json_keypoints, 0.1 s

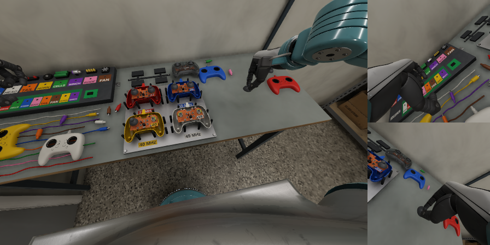R 467 -290 114, -1 0 -100, 98 -20 -1, 1, tips 15 35 124, 16 57 126, 7 44 66. L 528 390 141, 0 0 -100, -100 -1 0, 28, tips 16 -17 107, 16 -77 108, 6 -43 74. Base. Camera 199 -12 400, 50 -10 -86, -19 -98 0
{"right": {"points": [468.2, -289.9, 233.5, 457.2, -287.9, 113.6, 477.7, -292.1, 113.5], "thumb": [15.4, 34.6, 124.1], "index": [15.9, 56.6, 125.9], "middle": [6.6, 44.5, 66.3]}, "left": {"points": [528.3, 389.9, 261.4, 503.9, 390.3, 141.4, 552.4, 390.6, 141.4], "thumb": [16.2, -16.8, 106.6], "index": [15.9, -77.1, 108.0], "middle": [6.2, -43.4, 73.9]}, "base": [0.0, 0.0, 0.000]}

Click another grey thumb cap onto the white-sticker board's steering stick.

{"right": {"points": [470.8, -260.9, 234.5, 460.2, -258.7, 114.6, 479.8, -263.2, 114.5], "thumb": [16.5, 39.7, 122.7], "index": [17.4, 51.3, 124.0], "middle": [6.6, 44.4, 66.1]}, "left": {"points": [527.8, 389.8, 261.7, 503.6, 390.1, 141.7, 551.9, 390.4, 141.7], "thumb": [15.8, -16.5, 106.3], "index": [15.6, -76.9, 107.9], "middle": [6.2, -43.4, 74.0]}, "base": [0.0, -0.1, 0.000]}
